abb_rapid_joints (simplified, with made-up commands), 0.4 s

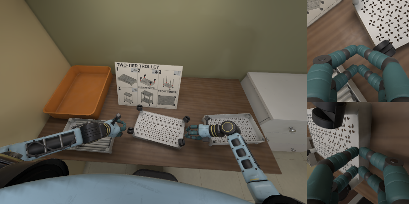R joints -4 24 -10 89 68 -72 95, 392 -157 61, 8 69 -72, -9 -71 -70, 0, tips 19 -5 132, 19 9 132, -19 7 132, -19 -7 132. L joints -12 67 -38 127 14 -44 121, 359 223 113, 50 -21 -84, -55 -82 -13, 0, tips 19 5 131, 19 -8 131, -19 -6 130, -19 7 131. Torso joints 801. Base. Head 8 56. Camera 123 10 749, 55 8 -83, 14 -99 0
T_ROB_R: MoveAbsJ [-4.3,24.3,-10.1,88.6,68.3,-72.3,94.6], v10, fine, tool0;
T_ROB_R: g_MoveTo 0.0;
T_ROB_R: Set_thumb [18.8,-5.2,131.6];
T_ROB_R: Set_index [18.6,8.6,131.6];
T_ROB_R: Set_middle [-18.6,6.9,132.2];
T_ROB_R: Set_ring [-18.6,-6.8,132.3];
T_ROB_L: MoveAbsJ [-12.1,66.6,-38.4,127.4,13.6,-43.7,120.8], v10, fine, tool0;
T_ROB_L: g_MoveTo 0.0;
T_ROB_L: Set_thumb [18.7,4.6,131.1];
T_ROB_L: Set_index [18.6,-7.6,131.4];
T_ROB_L: Set_middle [-18.6,-6.2,130.4];
T_ROB_L: Set_ring [-18.6,6.5,130.8];
Set_torso [801.0];
Set_base [0.0,0.0,0.0];
Set_head [8.0,56.0];

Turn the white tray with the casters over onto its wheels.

T_ROB_R: MoveAbsJ [-4.4,24.2,-10.2,88.5,68.0,-72.0,94.6], v10, fine, tool0;
T_ROB_R: g_MoveTo 0.1;
T_ROB_R: Set_thumb [18.8,-1.9,130.3];
T_ROB_R: Set_index [18.6,3.6,129.7];
T_ROB_R: Set_middle [-18.6,1.0,129.2];
T_ROB_R: Set_ring [-18.6,-0.8,129.3];
T_ROB_L: MoveAbsJ [2.5,64.8,-40.6,117.5,52.6,-46.3,105.6], v150, fine, tool0;
T_ROB_L: Set_thumb [18.7,1.3,129.8];
T_ROB_L: Set_index [18.6,-1.7,129.0];
T_ROB_L: Set_middle [-18.6,-2.7,129.1];
T_ROB_L: Set_ring [-18.6,2.0,129.4];
